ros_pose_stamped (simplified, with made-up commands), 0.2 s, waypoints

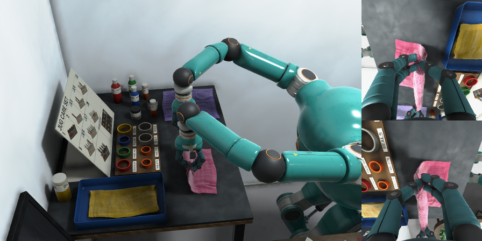R 591 -138 134, 0 1 -100, -100 1 0, 0, tips 0 -6 146, 12 8 148, -12 9 147. L 600 68 134, 0 0 -100, 100 -1 0, 0, tips 0 2 144, 12 -15 145, -12 -13 146. Base. Camera 717 1054 1110, -7 -79 -61, -99 11 -3
right_pose: {position: {x: 0.5913, y: -0.1377, z: 0.1341}, orientation: {x: -0.703, y: 0.711, z: 0.004, w: 0.003}}
right_gripper: {position: 0.0000}
right_thumb: {thumb_x: 0.0000, thumb_y: -0.0063, thumb_z: 0.1465}
right_index: {index_x: 0.0115, index_y: 0.0078, index_z: 0.1476}
right_middle: {middle_x: -0.0115, middle_y: 0.0093, middle_z: 0.1474}
left_pose: {position: {x: 0.5999, y: 0.0683, z: 0.1341}, orientation: {x: 0.710, y: 0.704, z: -0.002, w: 0.001}}
left_gripper: {position: 0.0000}
left_thumb: {thumb_x: 0.0000, thumb_y: 0.0018, thumb_z: 0.1440}
left_index: {index_x: 0.0115, index_y: -0.0149, index_z: 0.1453}
left_middle: {middle_x: -0.0115, middle_y: -0.0133, middle_z: 0.1459}
base: {forward: 0.0000, left: 0.0000, turn_left: 0.000}

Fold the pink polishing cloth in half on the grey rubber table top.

right_pose: {position: {x: 0.6043, y: -0.1375, z: 0.1222}, orientation: {x: -0.703, y: 0.711, z: 0.002, w: 0.001}}
right_gripper: {position: 0.0003}
right_thumb: {thumb_x: 0.0000, thumb_y: 0.0099, thumb_z: 0.1380}
right_index: {index_x: 0.0115, index_y: -0.0057, index_z: 0.1414}
right_middle: {middle_x: -0.0115, middle_y: -0.0029, middle_z: 0.1415}
left_pose: {position: {x: 0.6129, y: 0.0678, z: 0.1219}, orientation: {x: 0.713, y: 0.702, z: -0.001, w: 0.006}}
left_gripper: {position: 0.0008}
left_thumb: {thumb_x: 0.0000, thumb_y: -0.0079, thumb_z: 0.1388}
left_index: {index_x: 0.0115, index_y: -0.0087, index_z: 0.1433}
left_middle: {middle_x: -0.0115, middle_y: -0.0043, middle_z: 0.1425}
base: {forward: 0.0005, left: 0.0001, turn_left: 0.000}
